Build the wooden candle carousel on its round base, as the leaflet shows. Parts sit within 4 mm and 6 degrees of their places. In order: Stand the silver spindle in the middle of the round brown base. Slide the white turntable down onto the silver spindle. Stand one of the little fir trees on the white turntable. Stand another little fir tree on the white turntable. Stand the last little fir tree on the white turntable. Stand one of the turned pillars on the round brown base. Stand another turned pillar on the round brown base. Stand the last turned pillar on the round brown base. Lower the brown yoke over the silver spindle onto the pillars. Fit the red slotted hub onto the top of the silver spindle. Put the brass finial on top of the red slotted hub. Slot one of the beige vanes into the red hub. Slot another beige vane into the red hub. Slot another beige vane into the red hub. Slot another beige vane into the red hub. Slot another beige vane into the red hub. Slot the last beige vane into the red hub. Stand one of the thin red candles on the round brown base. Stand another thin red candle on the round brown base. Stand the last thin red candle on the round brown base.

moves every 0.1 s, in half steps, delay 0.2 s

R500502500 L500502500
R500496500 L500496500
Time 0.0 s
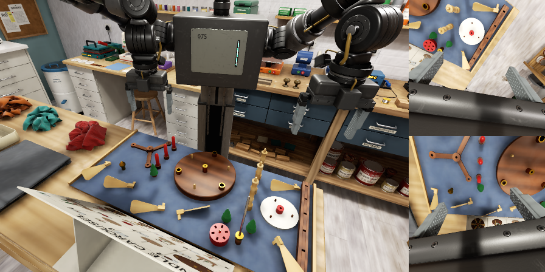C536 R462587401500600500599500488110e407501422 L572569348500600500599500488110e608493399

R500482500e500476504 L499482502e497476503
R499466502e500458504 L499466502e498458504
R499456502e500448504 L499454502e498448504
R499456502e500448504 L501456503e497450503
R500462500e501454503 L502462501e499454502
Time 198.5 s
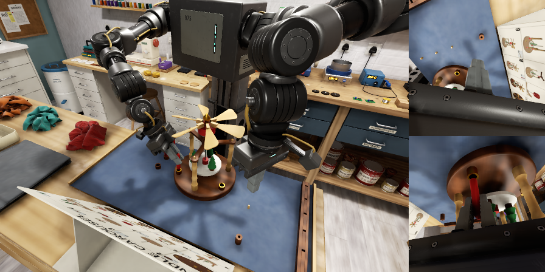C536 R486626383555583488521500598012e420552445 L532593328500600500416500446000e583505355

R500514500
R499514502
R500514500
R500514500
R500512500
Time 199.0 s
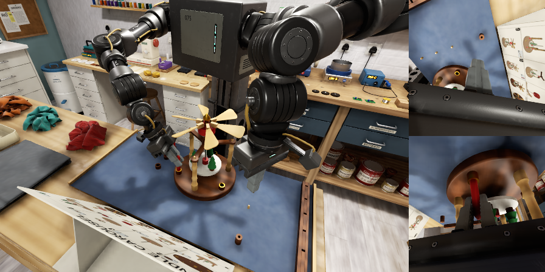C536 R486629383555583488521500598012e421554445 L532594328500600500416500446000e583505355

R500512500
R500512500
R500510500
R500506500
hold
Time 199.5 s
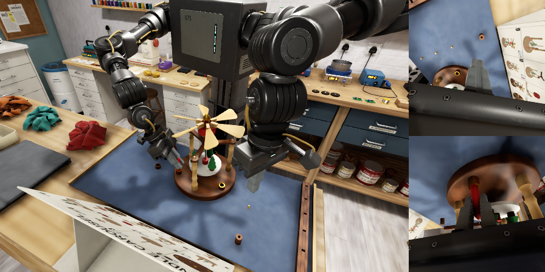C536 R486631383555583488521500598012e421555445 L532593328500600500416500446000e583505355

hold
R500502500
hold
hold
hold
R500502500500500500515
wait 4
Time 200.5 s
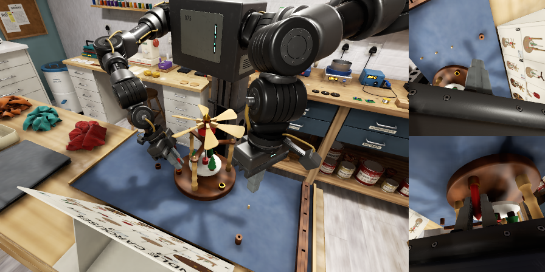C536 R486631383555583488521500598027e421555445 L532594328500600500416500446000e583505355

hold
R493502501
R479498504
R462494508
R450492512
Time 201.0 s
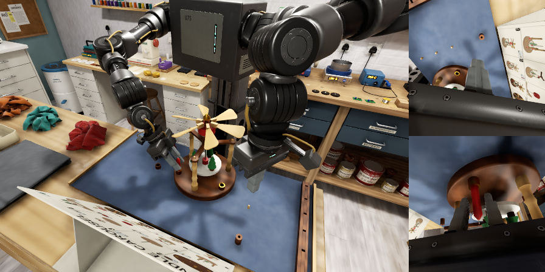C536 R484631384555583488521500598027e420555446 L532594327500600500416500446000e583505355

R450486522
R460470540500502500500
R476462557500510500500
R490468570497530501500
R500482574497548501503
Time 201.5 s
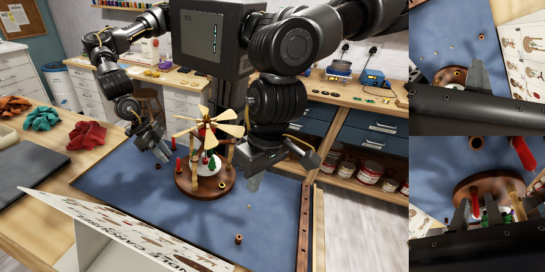C536 R474625391554583486524501597027e406552453 L532594327500600500416500446000e583505355

R506490570494556498500e440526566
R509492562493556495500
R508496558493556491500
R509498556490554487500
R508502558488550486500
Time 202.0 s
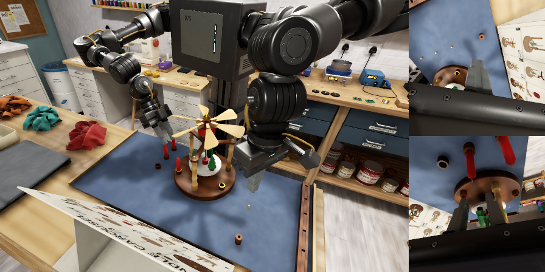C536 R474621408543580459566503575030e392561470 L532593328500600500416500446000e583505355

R507504555490542487500
R504512543492530488500
R502516527495518491500
R502512512497508497500
R501506503
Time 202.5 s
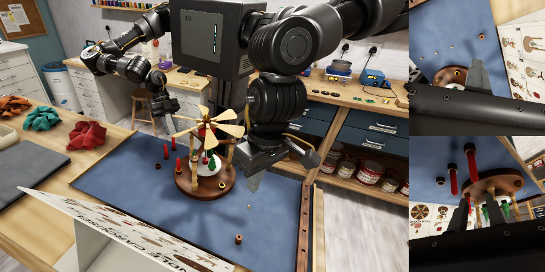C536 R476622421534572440587500549030e390574481 L532593328500600500416500446000e583505355

R501504498500500500500
hold
hold
R498514499
R498530499
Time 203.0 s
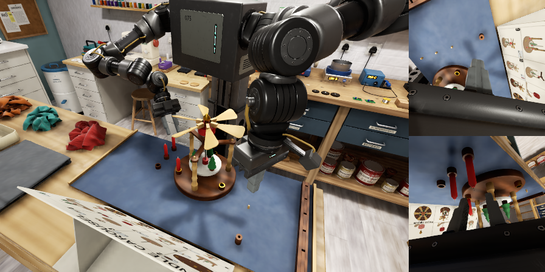C536 R476623421534572439588500548030e390575482 L532594328500600500416500446000e583505355

R500548500
R501558498
R500554500e509536530
R498542499e506522522
R500526500e502510512
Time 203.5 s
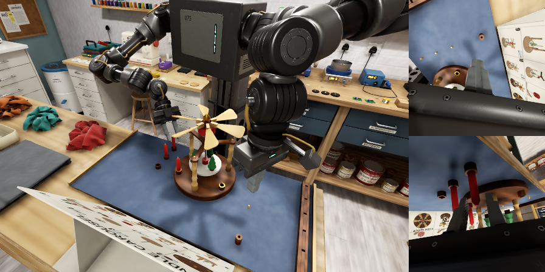C536 R476633420534572439588500548030e392586490 L532593328500600500416500446000e583505355

hold
hold
R499502502500500500470
hold
R500502500
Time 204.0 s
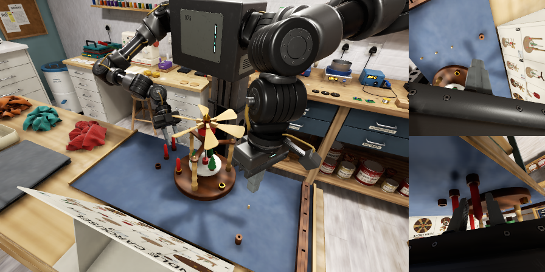C536 R476636420534572439588500548030e393588492 L532594328500600500416500446000e583505355

hold
hold
hold
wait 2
R500488500 L481506509503504499500
R503472499 L460512518505510498500e463502491
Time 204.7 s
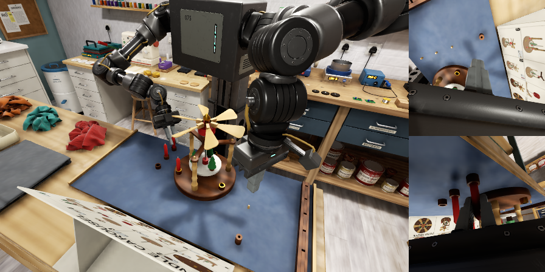C536 R476636420534572439588500548012e393588492 L532594328500600500416500446000e583505355

R510464496 L432518528508518497500e435510484
R524464490 L413524537511524494500e407504485
R551470482 L399528545516532494500
R580476475 L390528550518536492500
R600482468 L390528552520540493500
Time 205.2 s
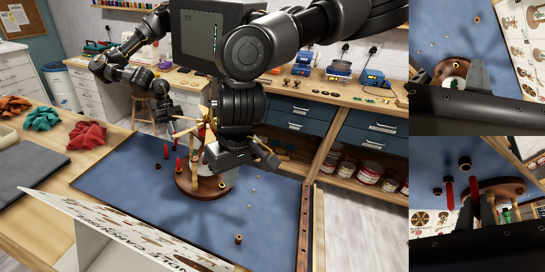C536 R481628418534572439588500548012e395582480 L514598335505600508408508462000e564507351

R610486466499498502500e598470385 L393530555523542497500
R612490464e604472396 L397530561527544498500
R606492464e605478414 L402530570527544498529
R590494466e592484436 L410530582526542500500
R568500472e572490458 L420530592528542501500
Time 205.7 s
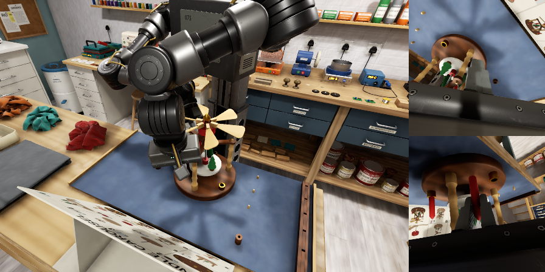C536 R509623410534572439587500549012e420578455 L486605350515595526401516502000e528512355

R539510484 L430530601529540503500
R516516494 L436532608528538505500
R501514498 L443532611526534504500
L452532614524530504500
L469534617522524505500
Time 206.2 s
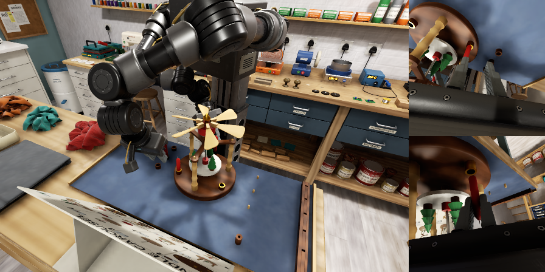C536 R519625406534572439587500549012e430578451 L468613376525588541408508539029e505521365

L488534616517518505500
L511534609509510504500e506520492
L525532597
L527522570
L522516546
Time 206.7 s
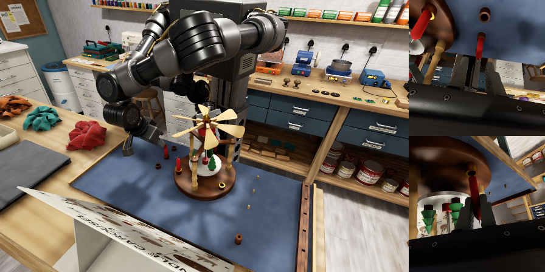C536 R519625406534572439587500549012e429579451 L466621405529583548415500552029e500530368

L513508521
hold
L500502500
hold
hold
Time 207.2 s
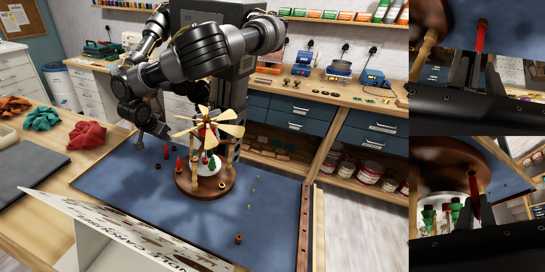C536 R519625406534572439587500549012e429579451 L469623411529583548414500552029e502532366

hold
hold
R500504500
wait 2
R500506500
R500510500502498501500
R500514500
R500514500
R500514500
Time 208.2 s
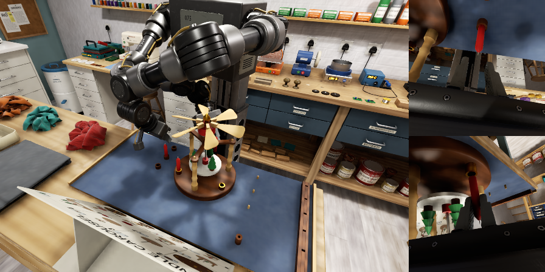C536 R519626406534572440587500550012e429579451 L469623411529583548414500552029e502532366

R500514500
R500514500
R500514500
R500512500
R500512500
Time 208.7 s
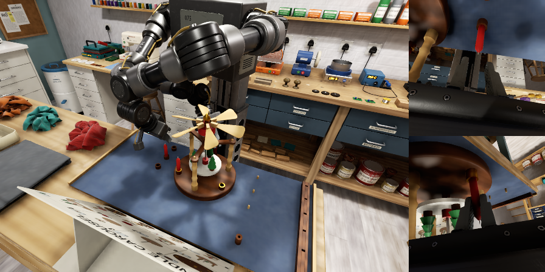C536 R519629406534572440587500550012e429581452 L469623411529583548414500552029e502532366

R500514500
R500514500
R500512500
hold
hold
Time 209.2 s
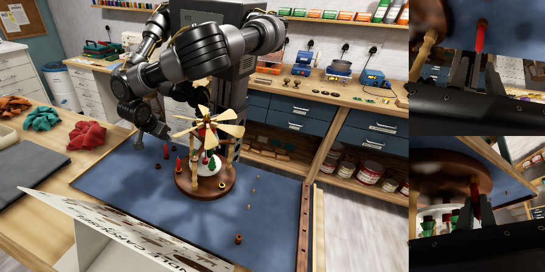C536 R519631406534572440587500550012e428582453 L469623411529583548414500552029e502532366

hold
L501518498
L501534498
L501550498
L501556498501500498500
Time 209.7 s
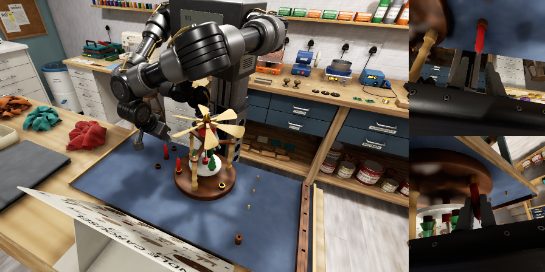C536 R519631406534572440587500550012e428582453 L469625411529583548414500552029e502534366

L500552500
L500540500
L500522500
hold
hold
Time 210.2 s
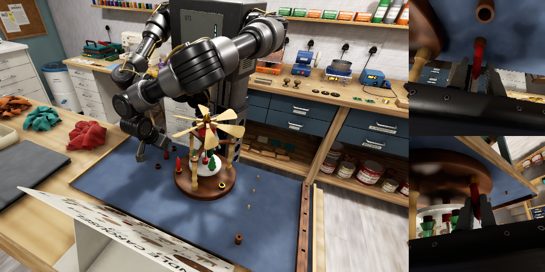C536 R519631406534572440587500550012e428582453 L469636411530582548414500552029e500542369

L500502500500500500471
hold
hold
hold
hold
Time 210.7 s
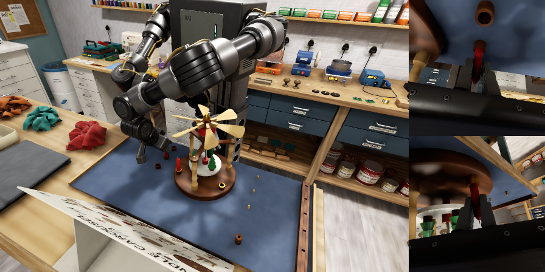C536 R519631406534572440587500550012e428582453 L469637411530583548414500552013e500542369

hold
hold
hold
R500504500500500500500
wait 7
R500504500500500500515
hold
hold
hold
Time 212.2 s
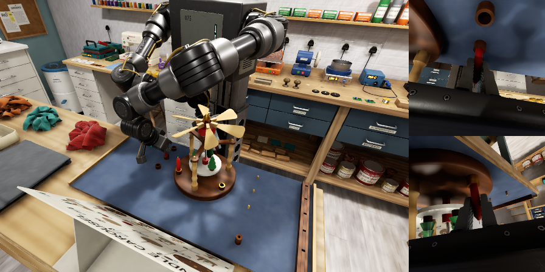C536 R519631406534572440587500550027e428582454 L469637411530583548414500552013e500542369

R498502504 L500496500
R491500516 L500478500
R482498532502500501500 L502462494
R476494542 L514458471
R470488546502500501500 L524464443500498500500
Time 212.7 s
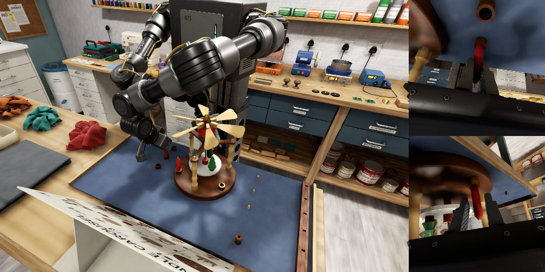C536 R517630409534572440587500550027e426583455 L470632411529583548414500552013e501539367

R457478541506494507500e475454483 L525474409497488501500
R440464534512486514500e472410464 L520482385495478502500
R420452530519476521500e458356454 L514490374495468502500
R404444534525470528500e447318461 L511494370495462502500
R393440538531464530500e438302483 L516496372496458500500
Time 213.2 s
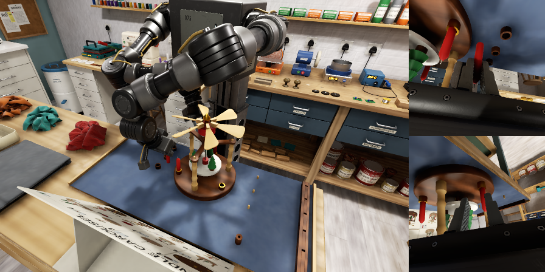C536 R504622419534579449581503558027e418568451 L475625387521584550408500539013e513532359

R397440539532462528500e440334510 L531496383497456501500
R401444539528466522500e439376531 L564494408499454502500
R414454534524472516500 L595494438499454502500
R438474524518480510500 L614494470502456501500
R461492516510486506500 L623494497506460500500
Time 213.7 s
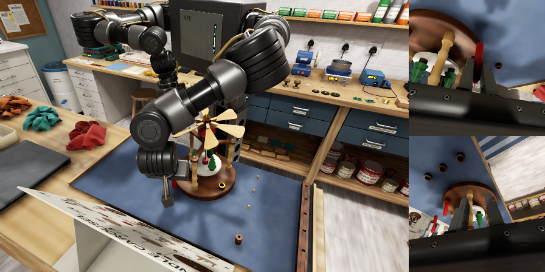C536 R478607429525594478560502580027e402534454 L488624360500585552400500500013e538532350

R480500507 L624496515506464500500
R490502502502498501500 L617498525506468500500e665498510
L589504541504480500500
L557510550
L525516534
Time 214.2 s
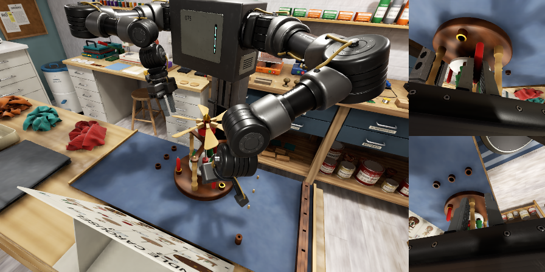C536 R473606431524596484555500583027e398532458 L517623364483583553405500470013e579533349

L506518511502500501500
L500514500
hold
hold
hold
